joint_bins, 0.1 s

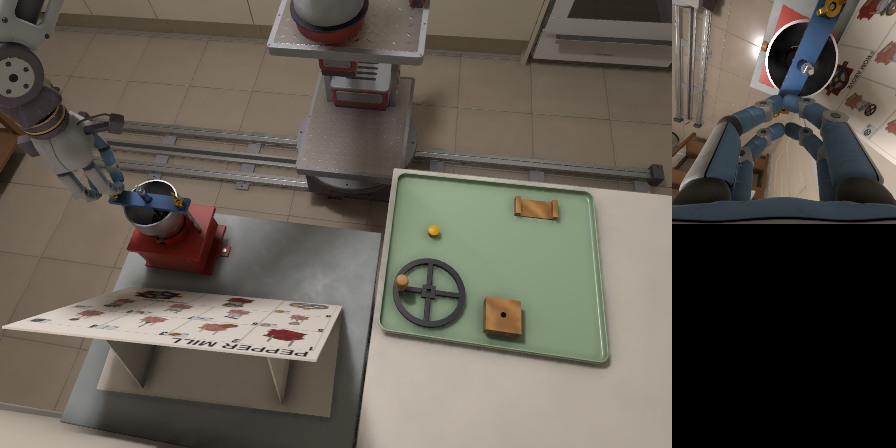R joints 26 35 88 0 57 -51, 790 -267 225, 1 0 -100, 91 42 1, 0, tips 19 -7 146, 18 6 146, -18 7 146, -18 -6 146. Torso joints 492. Base. Camera 1119 217 832, -45 -14 -88, -17 98 -7

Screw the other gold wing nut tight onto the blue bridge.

128 129 130 127 125 143 0 128 128 128 128 128 128 128 128 128 128 128 128 128 128 128 128
